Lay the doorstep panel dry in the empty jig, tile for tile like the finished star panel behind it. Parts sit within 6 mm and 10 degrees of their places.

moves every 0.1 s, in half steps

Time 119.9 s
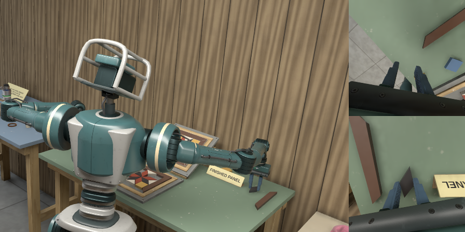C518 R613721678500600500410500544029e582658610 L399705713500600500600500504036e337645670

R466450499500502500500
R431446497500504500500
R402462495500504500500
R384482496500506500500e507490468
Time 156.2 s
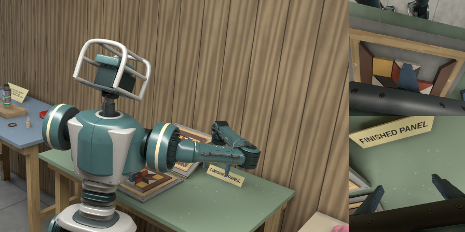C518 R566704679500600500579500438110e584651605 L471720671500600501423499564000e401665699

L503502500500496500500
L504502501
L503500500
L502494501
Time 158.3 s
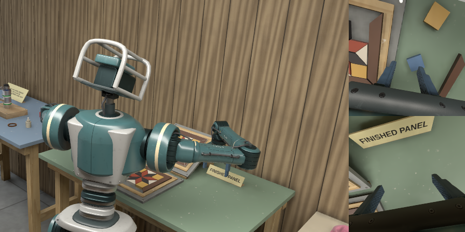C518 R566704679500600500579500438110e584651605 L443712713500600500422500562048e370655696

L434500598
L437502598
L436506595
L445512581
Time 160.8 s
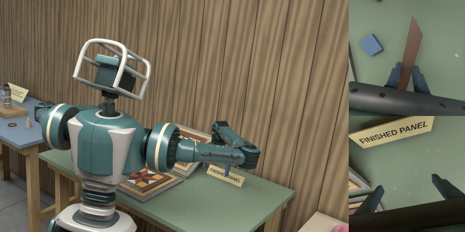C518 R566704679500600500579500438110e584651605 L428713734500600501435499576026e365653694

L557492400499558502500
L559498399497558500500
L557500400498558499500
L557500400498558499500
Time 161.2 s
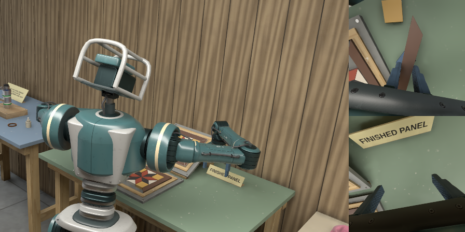C518 R566704679500600500579500438110e584651605 L440712713499600501473499596026e367654695

L557500400500558500500e542502518
L557500400500558500500e551504519
L557498400498558499500e561506519
L557500400497558500500
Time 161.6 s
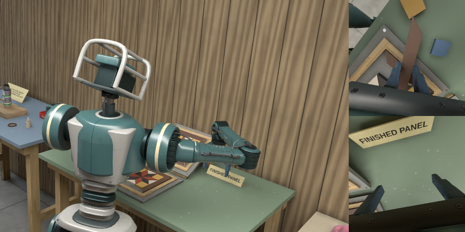C518 R566704679500600500579500438110e584651605 L453712691500600501516499599026e378655699

L558500403499556502500
L557502405500554500500
L548506416498548499500
L538510435498538499500
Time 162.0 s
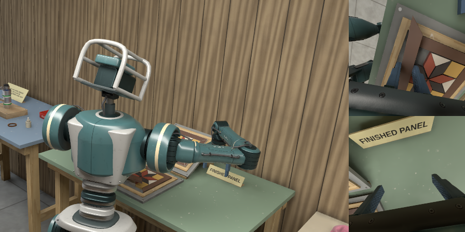C518 R566704679500600500579500438110e584651605 L465713671499600501554500584026e396658701

L521516463498522499500
L508518486500508500500
L502512497
hold
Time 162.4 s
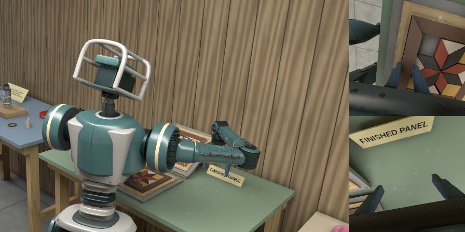C518 R566704679500600500579500438110e584651605 L467716666499600501562500578026e401660701

L500500500498500499500
hold
hold
L499506502502500501500
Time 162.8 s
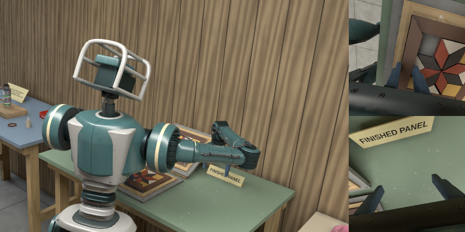C518 R566704679500600500579500438110e584651605 L467716666500600500562500578026e401660701

L497512500
L497514500
L500512500
L500508500
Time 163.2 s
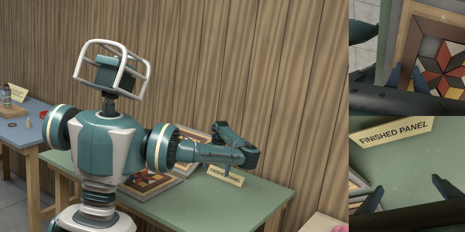C518 R566704679500600500579500438110e584651605 L467719666499600501562500578026e401661700

L500504500
L498502499
hold
L500500500
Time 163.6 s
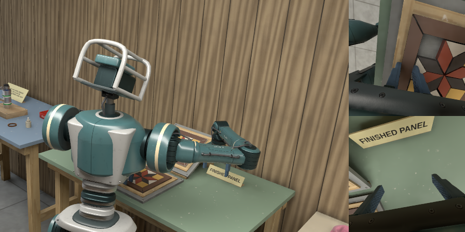C518 R566704679500600500579500438110e584651605 L467720666499600501562500578026e401662700

hold
L500500500500500500507
hold
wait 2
L500498500
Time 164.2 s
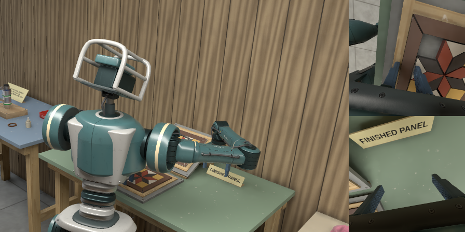C518 R566704679500600500579500438110e584651605 L467720666499600501562500578033e401662700

L499486502
L491472505500502500531
L464466520500506500500
L433468537500510500500
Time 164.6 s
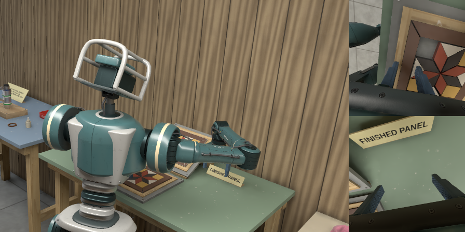C518 R566704679500600500579500438110e584651605 L464715667499600501564500577043e397659701

L412480548500514500500
L404492552499516502500
L401498555499516502500
L403500556500516500500
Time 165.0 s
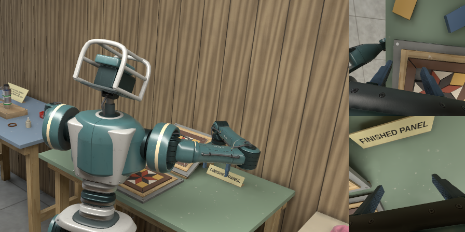C518 R566704679500600500579500438110e584651605 L444712679499600500572500569064e371653696

L404504555500516500500
L405506553500514500500e401476438
L417514545500512500500e425478444
L435520535500510500500e449488455
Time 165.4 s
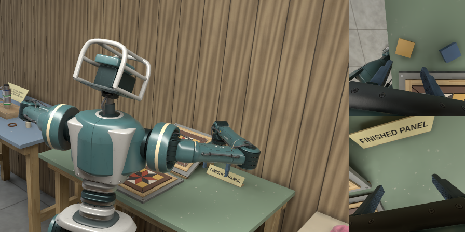C518 R566704679500600500579500438110e584651605 L424714690500600500579500562064e349649684

L462522523e472502474
L481520511500504503500
hold
L499504502500500500500
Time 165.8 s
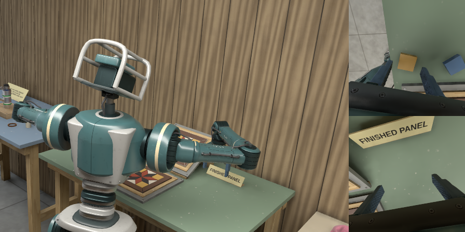C518 R566704679500600500579500438110e584651605 L418718693499600500581501559064e346649680

L500500500
hold
hold
hold
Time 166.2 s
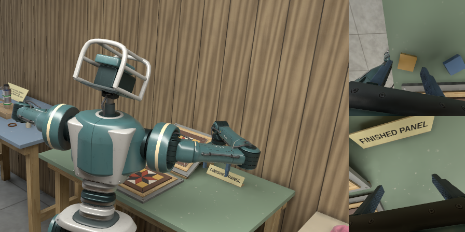C518 R566704679500600500579500438110e584651605 L418718693499600500581500559064e345649680

L500520500500500500490
L500538500500502500500
L500532500
L500516500500500500485
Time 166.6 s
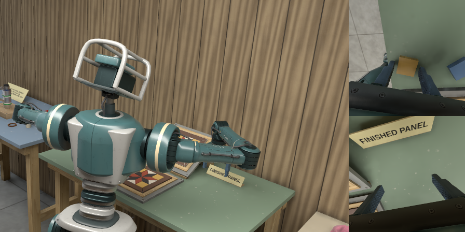C518 R566704679500600500579500438110e584651605 L418723693499600500581501558050e346651680

hold
hold
hold
L502498501
L502484501
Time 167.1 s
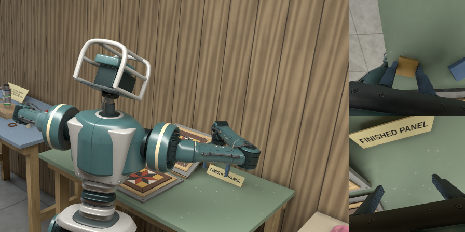C518 R566704679500600500579500438110e584651605 L418723693499600500581501559042e346652681

L507466498
L533452490502494501500
L568446482500488500500
L595462475500484500500
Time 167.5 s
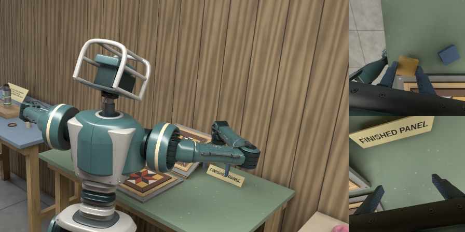C518 R566704679500600500579500438110e584651605 L428713690499600500577500563042e351650685

L611484472500480500500e613508570
L617496470500478500500
L616500468500478500500
L603506471500482500500
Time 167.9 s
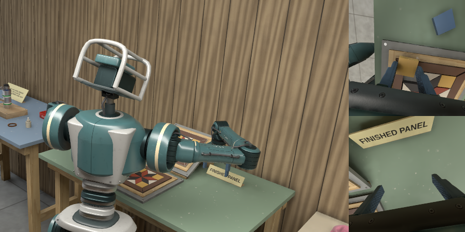C518 R566704679500600500579500438110e584651605 L453712684499600500567501575042e377653699

L584510477501486498500
L548518487501490498500
L519520495
L506514499
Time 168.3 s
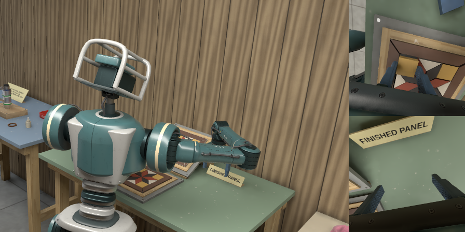C518 R566704679500600500579500438110e584651605 L462716681499600501562500578042e390656701

hold
hold
hold
L497506500498500499500
L497510500
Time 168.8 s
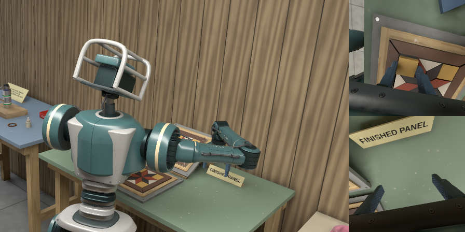C518 R566704679500600500579500438110e584651605 L462717681499600501562500578042e390657701

L497516500
L500516500
L500512500
hold
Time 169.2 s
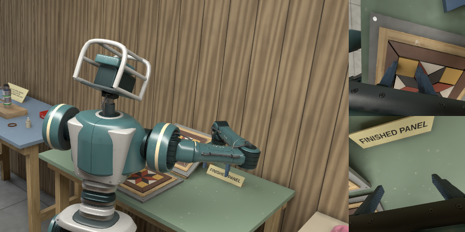C518 R566704679500600500579500438110e584651605 L462720681500600500562500578042e389659700

L500500500
hold
L500500500500500500508
hold
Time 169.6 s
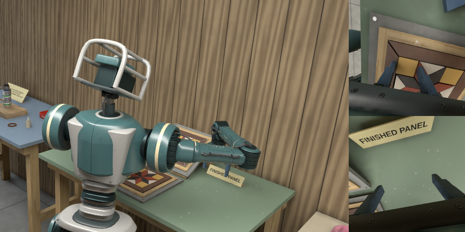C518 R566704679500600500579500438110e584651605 L462720681500600500562500578050e390659700

hold
hold
L500496500
L500484500
L503468500500500500540
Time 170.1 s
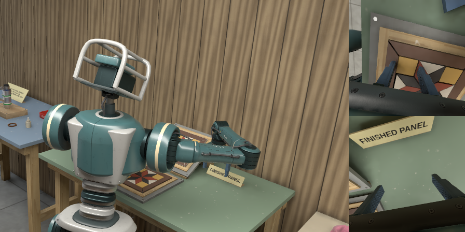C518 R566704679500600500579500438110e584651605 L462718681500600500562500578050e389658701

L505440496500500500540
L512414491500500500540
L530406481500500500540
L550414468500500500539
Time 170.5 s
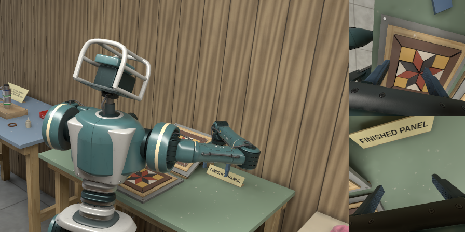C518 R566704679500600500579500438110e584651605 L465702679500600500562500578080e394650702

L571440454
L584468444e608476495
L591488439
L592498440
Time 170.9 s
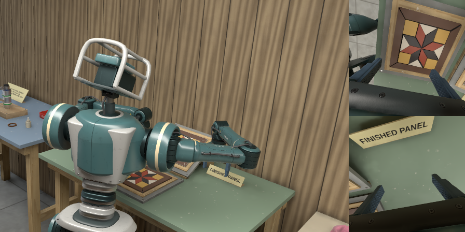C518 R566704679500600500579500438110e584650605 L482693667500600500562500578110e416645701

L582502447500500500500
L564500456
L543500470
L526500482
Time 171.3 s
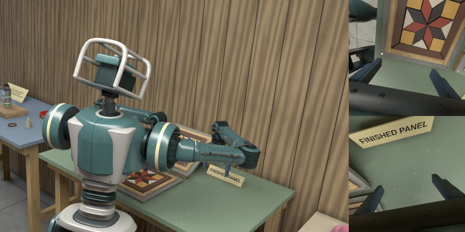C518 R566704679500600500579500438110e584650605 L497693658499600501562500578110e432644696

L513500493
hold
hold
hold
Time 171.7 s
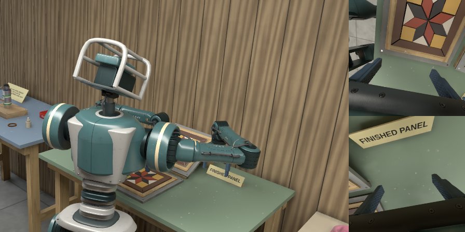C518 R566704679500600500579500438110e584650605 L498693657499600501562500578110e434644695

hold
hold
hold
hold
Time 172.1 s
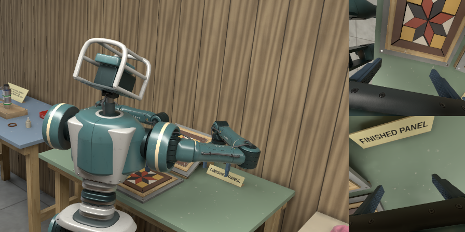C518 R566704679500600500579500438110e584650605 L498693657500600500562500578110e434644695

hold
hold
hold
hold
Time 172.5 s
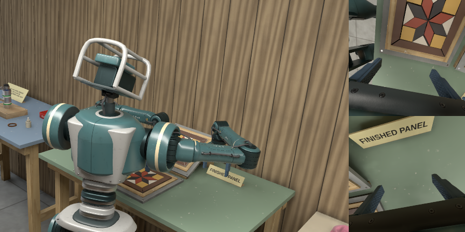C518 R566704679500600500579500438110e584650605 L498693657500600500562500578110e434644695

done
